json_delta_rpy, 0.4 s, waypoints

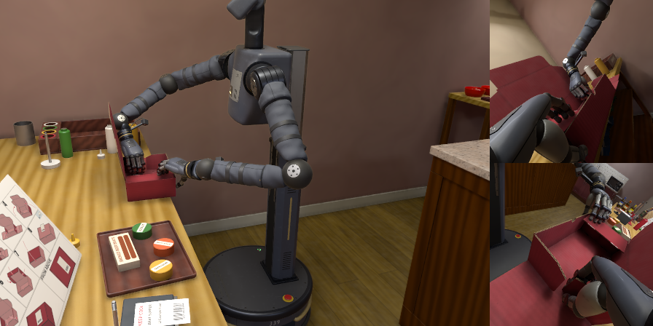R 488 -138 797, -13 -1 -99, -27 96 3, 0, tips 16 37 124, 21 54 126, 4 51 124, -12 47 121, -27 49 109. L 387 92 845, 31 -50 -81, -48 65 -58, 57, tips 18 -12 125, 21 -82 126, 4 -86 125, -12 -85 122, -28 -79 109. Base. Camera 554 1522 1480, -28 -89 -37, -96 29 2

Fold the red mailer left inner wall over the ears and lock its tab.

{"right": {"position": {"x": -1.4, "y": -3.3, "z": -11.1}, "rotation": {"roll": -0.4, "pitch": 0.5, "yaw": 0.2}, "thumb": {"thumb_x": -0.7, "thumb_y": 3.4, "thumb_z": -0.8}, "index": {"index_x": -0.8, "index_y": -5.1, "index_z": -1.7}, "middle": {"middle_x": -0.1, "middle_y": 1.2, "middle_z": 1.1}, "ring": {"ring_x": -0.8, "ring_y": -0.6, "ring_z": -0.3}, "little": {"little_x": 0.3, "little_y": 0.7, "little_z": -0.1}}, "left": {"position": {"x": 8.0, "y": 11.8, "z": -4.7}, "rotation": {"roll": 7.8, "pitch": 2.6, "yaw": -13.2}, "grip": 0.79, "thumb": {"thumb_x": -2.1, "thumb_y": 13.2, "thumb_z": 0.0}, "index": {"index_x": 0.2, "index_y": -13.2, "index_z": 0.0}, "middle": {"middle_x": -0.6, "middle_y": -11.4, "middle_z": 0.0}, "ring": {"ring_x": 0.0, "ring_y": -12.0, "ring_z": 0.0}, "little": {"little_x": 1.0, "little_y": -12.9, "little_z": -1.0}}, "base": {"forward": -0.1, "left": 0.0, "turn_left": 0.0}}
